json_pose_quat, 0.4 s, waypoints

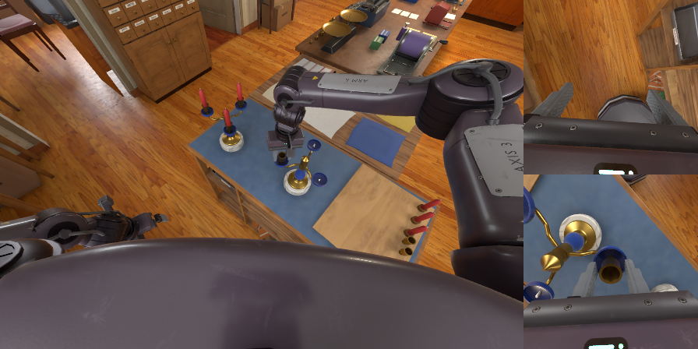R 510 -35 977, -1 0 -100, -21 98 0, 41. L 233 394 922, 25 18 -95, 58 -82 -1, 110. Base. Camera 120 8 1541, 48 4 -88, 8 -100 0
{"right": {"position": [0.510, -0.035, 0.977], "rotation": [0.003, 0.106, -0.994, -0.002], "gripper": 0.041}, "left": {"position": [0.233, 0.394, 0.922], "rotation": [0.049, -0.942, -0.297, -0.148], "gripper": 0.110}, "base": [0.000, 0.000, 0.000]}

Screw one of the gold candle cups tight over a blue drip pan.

{"right": {"position": [0.511, -0.036, 0.977], "rotation": [0.004, 0.401, -0.916, -0.004]}, "left": {"rotation": [0.050, -0.942, -0.297, -0.148]}}
